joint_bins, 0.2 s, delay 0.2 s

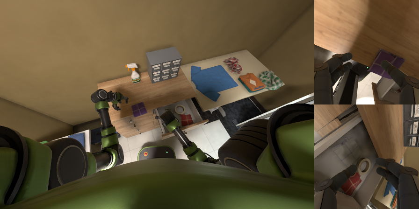R joints -31 -18 115 -5 -94 46, 415 -114 202, 69 -20 -70, 67 -18 72, 39, tips 0 -29 145, 12 27 146, -12 28 146. L joints 14 1 110 39 -91 120, 495 243 263, 3 -4 -100, 59 -81 6, 60, tips 0 39 146, 12 -38 146, -12 -38 147. Torso joints 728. Base. Camera 96 -4 1014, 45 -4 -89, -8 -100 0

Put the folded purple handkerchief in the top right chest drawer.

118 126 128 122 136 114 80 128 128 128 128 128 128 128 128 128 128 128 128 128 128 128 121 128 128 128 128 128 128 128 128 128 128 128 128 128
